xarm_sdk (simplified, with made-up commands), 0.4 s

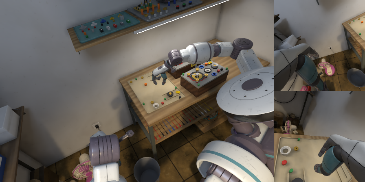R 756 -170 118, 0 0 -100, 86 51 0, 19, tips 21 31 153, 23 85 155, 8 55 93. L 513 456 292, 0 0 -100, -100 0 0, 119, tips 21 14 152, 30 -130 154, 6 -130 154. Base. Camera 130 503 944, 59 -42 -69, -69 -71 -16
right.set_servo_cartesian([756.3, -170.3, 118.3, -179.8, -0.1, 120.7])
right.set_gripper_position(133)
right.move_thumb(21.4, 30.9, 153.4)
right.move_index(22.7, 85.4, 155.0)
right.move_middle(8.4, 54.5, 92.8)
left.set_servo_cartesian([512.9, 456.1, 292.5, 179.9, 0.1, -90.0])
left.set_gripper_position(850)
left.move_thumb(21.4, 13.5, 151.9)
left.move_index(29.9, -129.6, 153.6)
left.move_middle(5.8, -130.1, 154.5)
base.move(0.0, 0.0, 0.0)

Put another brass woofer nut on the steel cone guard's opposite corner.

right.set_servo_cartesian([742.8, -74.7, 84.5, -179.9, -0.2, 122.1])
right.set_gripper_position(134)
right.move_thumb(21.6, 30.9, 153.4)
right.move_index(22.6, 85.6, 155.0)
right.move_middle(8.9, 54.5, 93.1)
left.set_servo_cartesian([512.9, 456.1, 292.6, 180.0, 0.0, -90.0])
base.move(0.0, 0.1, 0.0)
